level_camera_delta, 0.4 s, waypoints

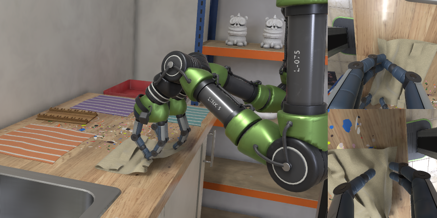R 38 394 1059, 2 100 -1, 91 -2 -40, 27, tips 0 -23 145, 12 21 147, -12 21 146. L -18 369 906, 0 100 0, -96 0 29, 0, tips 0 7 145, 12 -1 146, -12 -3 147. Base. Camera 1330, 1 27 96, 100 -5 0

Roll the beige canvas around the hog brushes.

R501510500500500500501t500500500i500500501m500500501 L500500500t500482490i500512494m500515492
